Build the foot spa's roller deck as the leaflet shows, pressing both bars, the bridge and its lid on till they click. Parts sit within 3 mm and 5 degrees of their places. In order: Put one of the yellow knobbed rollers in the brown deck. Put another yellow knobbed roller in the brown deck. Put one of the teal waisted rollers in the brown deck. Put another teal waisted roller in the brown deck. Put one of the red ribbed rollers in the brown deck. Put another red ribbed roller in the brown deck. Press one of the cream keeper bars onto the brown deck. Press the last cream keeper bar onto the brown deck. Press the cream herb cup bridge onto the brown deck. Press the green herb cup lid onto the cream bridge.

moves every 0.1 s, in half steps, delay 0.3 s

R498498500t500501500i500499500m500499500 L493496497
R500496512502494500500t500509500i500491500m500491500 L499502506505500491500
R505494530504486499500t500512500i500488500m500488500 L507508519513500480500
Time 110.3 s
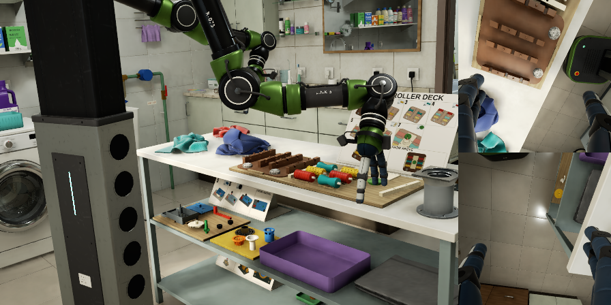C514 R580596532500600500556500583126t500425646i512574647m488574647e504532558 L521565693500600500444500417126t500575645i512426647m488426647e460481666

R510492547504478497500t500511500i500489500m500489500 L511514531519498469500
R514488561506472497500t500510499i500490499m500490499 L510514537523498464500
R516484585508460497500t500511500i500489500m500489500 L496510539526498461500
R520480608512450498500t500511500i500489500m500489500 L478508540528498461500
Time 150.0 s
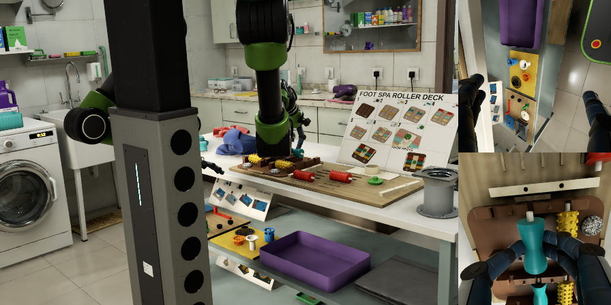C514 R553606685500600500424500435020t500481645i512518646m488518646e527575592 L472625652540585534436553445126t500575645i512426647m488426647e396554587

R500528498
R500522498
R500518498
hold
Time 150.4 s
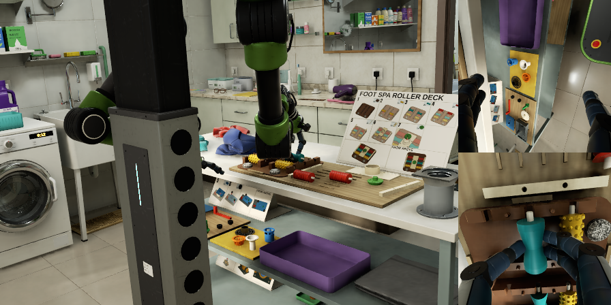C514 R553612685501600500424500435020t500481645i512518646m488518646e527575591 L472625652540585534436553445126t500575645i512426647m488426647e396554587

R500506498
R500500498
hold
hold
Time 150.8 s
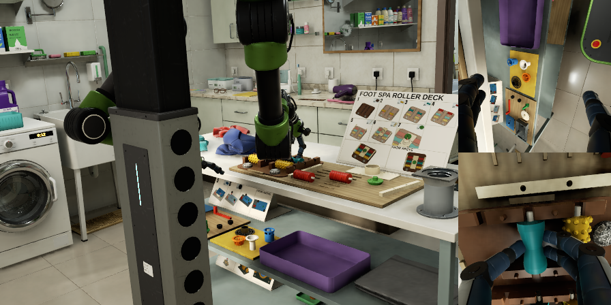C514 R553615685501600500424500435020t500481645i512518646m488518646e527576590 L472625652540585534436553445126t500575645i512426647m488426647e396554587

Rt500507498i500494498m500494498
R500498498t500501500i500499500m500499500
R500496498t500498500i500501500m500502500
R500492498t500498500i500503500m500503500
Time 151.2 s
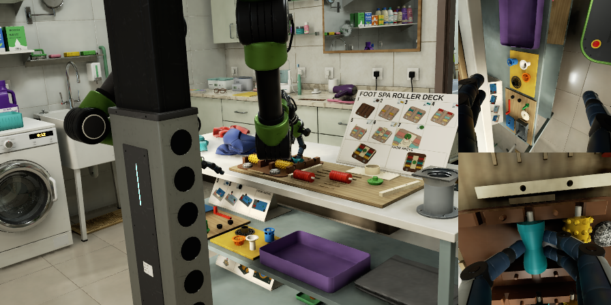C514 R553615685501600500424500435020t500481645i512518646m488518646e527576590 L472625652540585534436553445126t500575645i512426647m488426647e396554587

R500476498t500497500i500504500m500504500
R501458492t500497500i500504500m500504500
R502444465i500504500m500504500
R504446435
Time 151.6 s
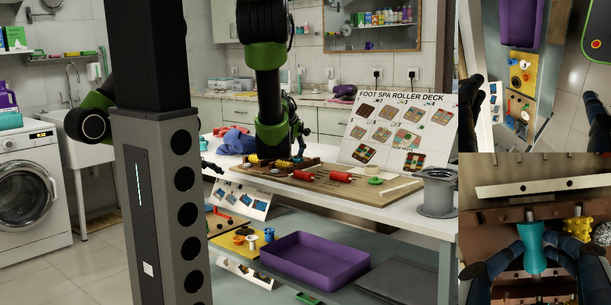C514 R553615685501600500424500435023t500478645i512519647m488519646e527576590 L472625652540585534436553445126t500575645i512426647m488426647e396554587

R507462404t500499500
R508480385i500501500
R508494377t500499500
R506500377
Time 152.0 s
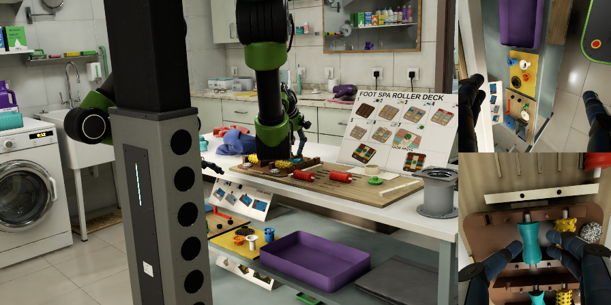C514 R553607681501600500424501435031t500475645i512524647m488524646e527577588 L472625652540585534436553445126t500575645i512426647m488426647e396554587

R506500388
R506500402
R505500420
R504500439
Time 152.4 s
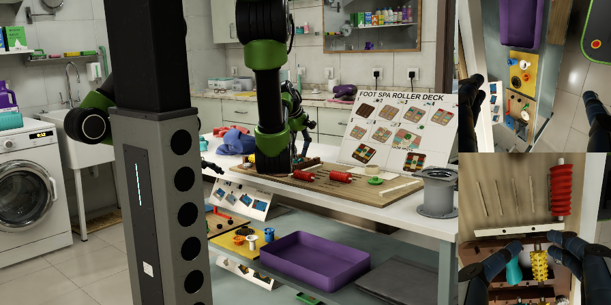C514 R555605661501600501424501435033t500474645i512525647m488525646e525583572 L472625652540585534436553445126t500575645i512426647m488426647e396554587

R502500463
hold
hold
R500500498
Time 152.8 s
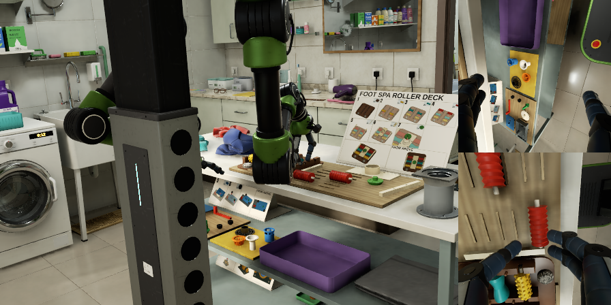C514 R556605646501600500424501435033t500474645i512525647m488525646e523585559 L472625652540585534436553445126t500575645i512426647m488426647e396554587

hold
R500502498t500497500i500503500m500503500
R500518500500500502500
R500538500
R500552500
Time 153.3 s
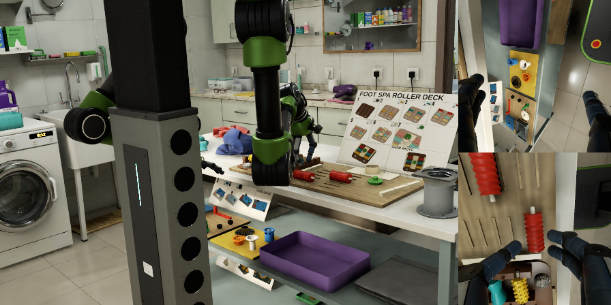C514 R556605644501600500424500435033t500474645i512525647m488525646e523585557 L472625652540585534436553445126t500575645i512426647m488426647e396554587

R500554498
R500544498
R500534498
hold
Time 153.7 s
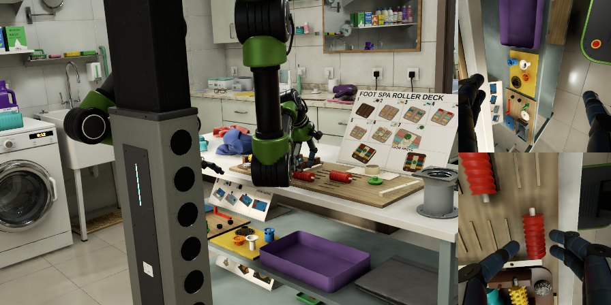C514 R556610644500600500424500435039t500471645i512527647m488527646e523585555 L472625652540585534436553445126t500575645i512426647m488426647e396554587

hold
hold
hold
R500502500t500504500i500495500m500495500
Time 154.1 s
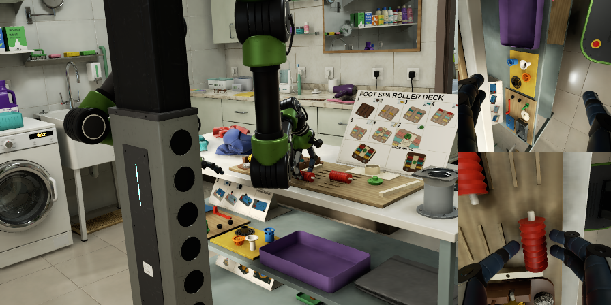C514 R556617644500600500424500435039t500471645i512528647m488527646e522585553 L472625652540585535436553445126t500575645i512426647m488426647e396554587

hold
Rt500504500i500495500
Rt500504500i500495500m500495500
Rt500501500i500499500m500499500
R500496498t500506498i500495498m500495498
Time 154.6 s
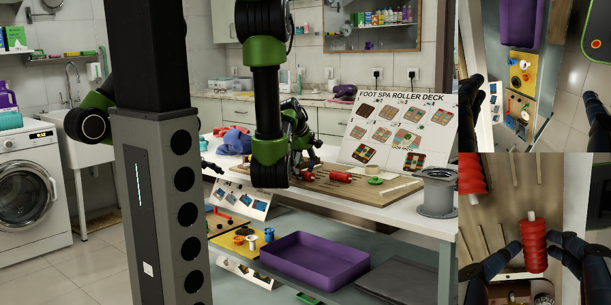C514 R556617644500600500424500435032t500474645i512524647m488524646e522585553 L472625652540585534436553445126t500575645i512426647m488426647e396554587

R500474498t500512496i500490497m500491497
R500448502t500516494i500487496m500488496
R496424525
R491416554i500487496m500488496
R482436590
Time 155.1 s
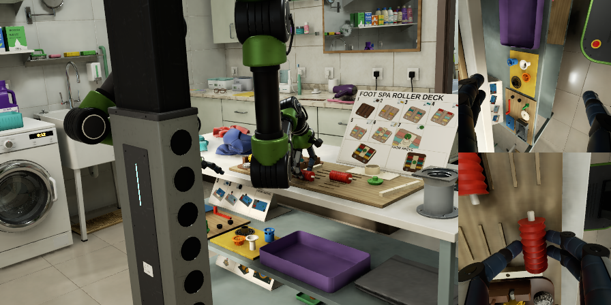C514 R556615644500600500424500435029t500476645i512522647m488522646e522585553 L472625652540585534436553445126t500575645i512426647m488426647e396554587

R476466617
R475490632
R474498638
R473498636
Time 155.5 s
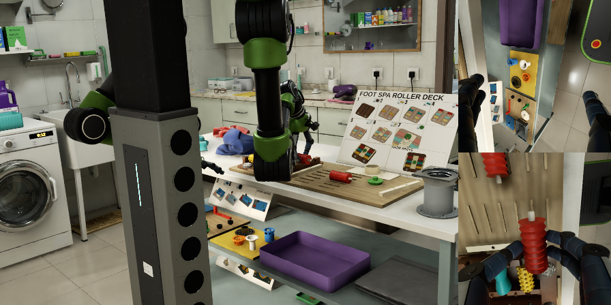C514 R554603654500600500424500435028t500477644i512522647m488522646e524584564 L472625652540585535436553445126t500575645i512426647m488426647e396554588

R473498636
R471498636
R474498638
R472498638
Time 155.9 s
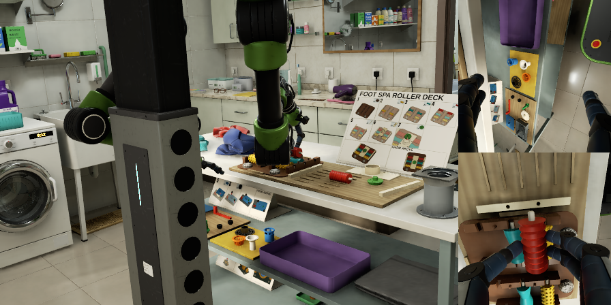C514 R549603677500600499424499435028t500477644i512522647m488522646e526578584 L472625652540585535436553445126t500575645i512426647m488426647e396554588

R473498634
R474500626
R479504611
R485514583
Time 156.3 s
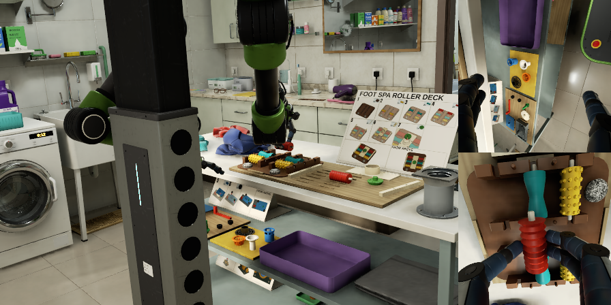C514 R545603701500600499424499435028t500477644i512522647m488522646e525568604 L472625652540585535436553445126t500575645i512426647m488426647e396554588

R489524555
R494522525
R497512509
hold
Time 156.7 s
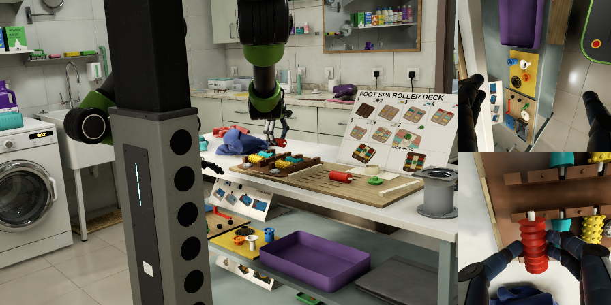C514 R541604720500600499424499435028t500477644i512522647m488522646e524552621 L472625652540585534436553445126t500575645i512426647m488426647e396554588

hold
hold
R500508498502500500500
R500518498
R500528498
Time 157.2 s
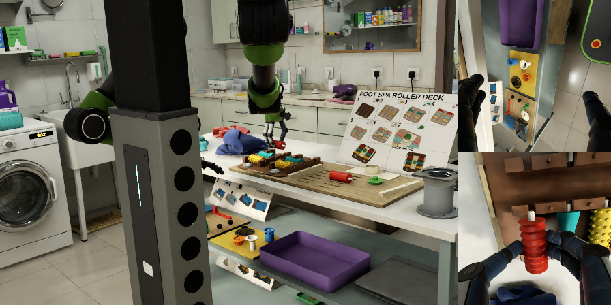C514 R541606722500600500424500435028t500477644i512522647m488522646e524548624 L472625652540585534436553445126t500575645i512426647m488426647e395554588

R500530498
R500530498
R499528496
R499522496
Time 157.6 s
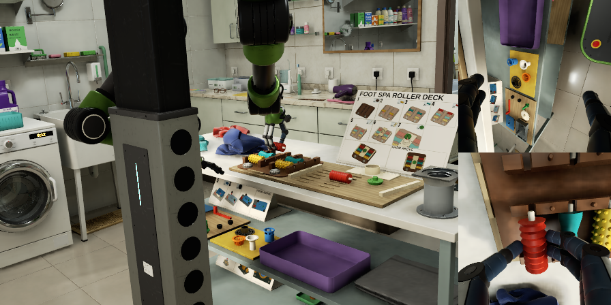C514 R541609722500600500424500435028t500477644i512522647m488522646e524548624 L472625652540585534436553445126t500575645i512426647m488426647e396554588

R499516496
R500508498
hold
hold
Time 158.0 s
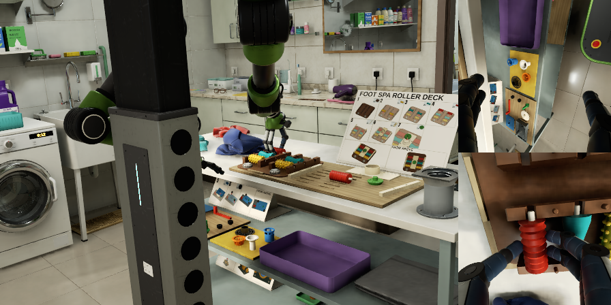C514 R540614722500600500424500435028t500477644i512522647m488522646e524547624 L472625652540585534436553445126t500575645i512426647m488426647e396554588

hold
Rt500507498i500493498m500494498
R500498498t500501500i500499500m500499500
R500496498t500499500i500502500m500501500
R502492498t500498500i500503500m500503500
R501470496t500498500
R504450489
R520440458i500502500m500502500
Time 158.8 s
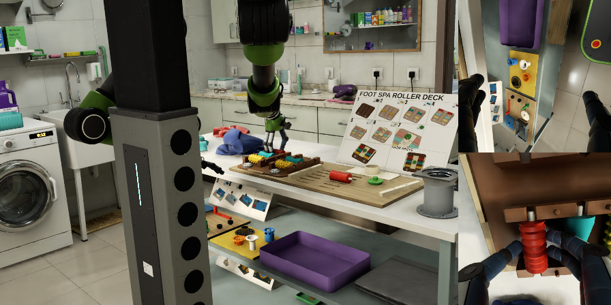C514 R540615722500600500424500435031t500475645i512523647m488523646e524547625 L472625652540585534436553445126t500575645i512426647m488426647e396554588

R538450421t500499500i500502500
R553470390t500498501
R561486377
R564496370
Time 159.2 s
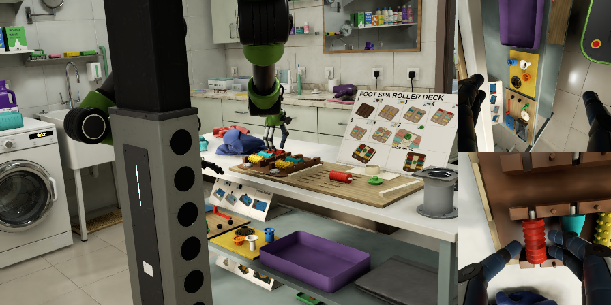C514 R541609721500600501424500435035t500474645i512526647m488526646e524550622 L472625652540585534436553445126t500575645i512426647m488426647e396554588

R564498370
R562500370
R562500370
R564500370
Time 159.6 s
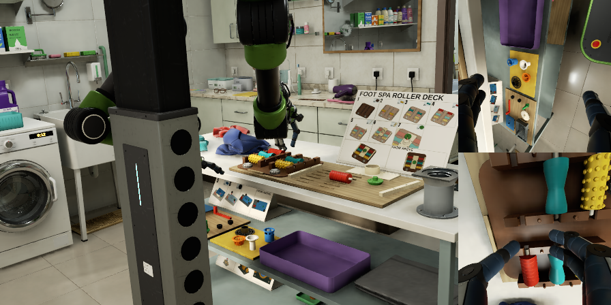C514 R551605702500600501424501435038t500472646i512527647m488527646e528566605 L472625652540585534436553445126t500575645i512426647m488426647e396554588

R564500370
R564500372
R562500372
R562500372
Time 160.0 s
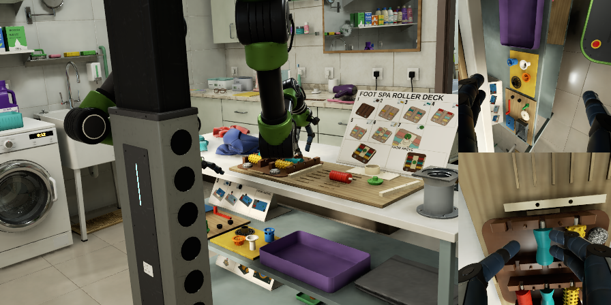C514 R562605680500600501424501435038t500472646i512527647m488527646e530576588 L472625652540585534436553445126t500575645i512426647m488426647e396554587

R561500375
R558500383
R552500394
R542498412
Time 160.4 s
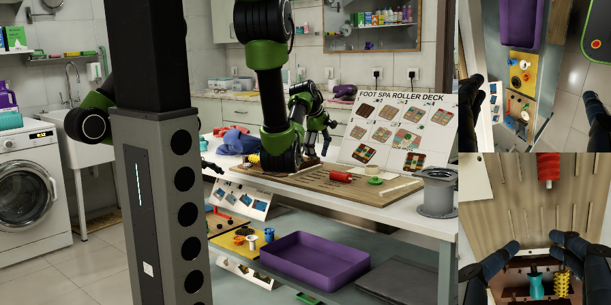C514 R573605659500600501424501435038t500472646i512527647m488527646e530582572 L472625652540585534436553445126t500575645i512426647m488426647e396554587

R534498432
R522498458
hold
hold
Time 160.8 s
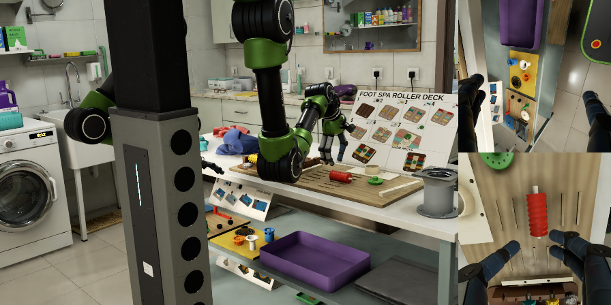C514 R582605640500600501424500435038t500472646i512527647m488527646e528584561 L472625652540585534436553445126t500575645i512426647m488426647e396554587

hold
hold
hold
hold
hold
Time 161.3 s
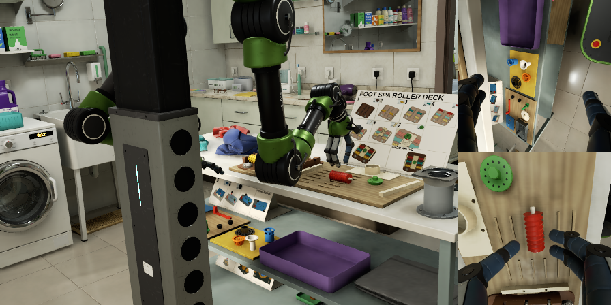C514 R585605635500600501424500435038t500472646i512527647m488527646e527585558 L472625652540585534436553445126t500575645i512426647m488426647e396554587

R498500500
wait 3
R500520498
R500538498
R500554498
R500552500
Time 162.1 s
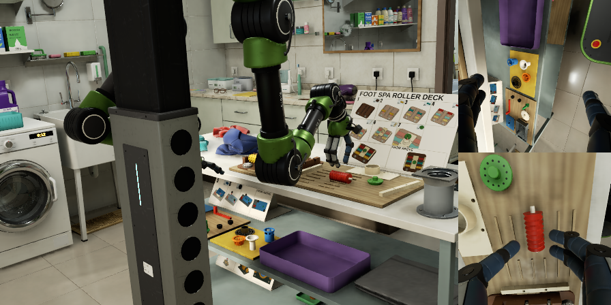C514 R585605635500600501424500435038t500472646i512527647m488527646e527585558 L472625652540585534436553445126t500575645i512426647m488426647e396554587

R500546498
R500534500
hold
R500508500
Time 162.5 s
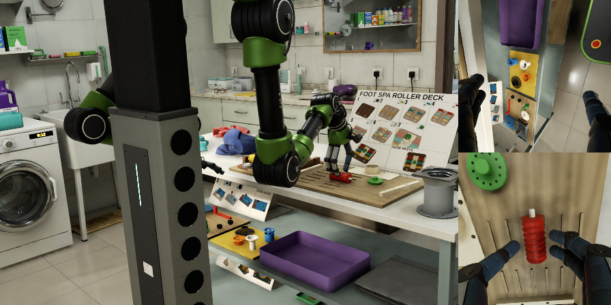C514 R585614635500600500424500435038t500472646i512527647m488527646e526585556 L472625652540585535436553445126t500575645i512426647m488426647e396554587

hold
hold
hold
R500500498t500505500i500495500m500496500
